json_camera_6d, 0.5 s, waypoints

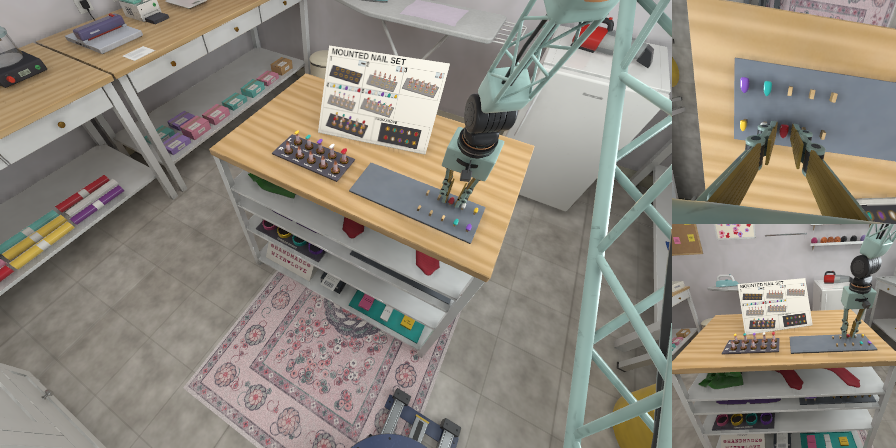R 366 -83 986, 9 48 88, -86 -40 30, 28. Camera 778, 0 -60 -80
{"arm": {"position": [0.366, -0.083, 0.986], "rotation": [-0.498, 0.782, -0.375, -0.863, -0.404, 0.305], "gripper": 0.028}}

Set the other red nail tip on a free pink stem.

{"arm": {"position": [0.366, -0.083, 0.986], "rotation": [-0.498, 0.782, -0.375, -0.863, -0.404, 0.305], "gripper": 0.000}}
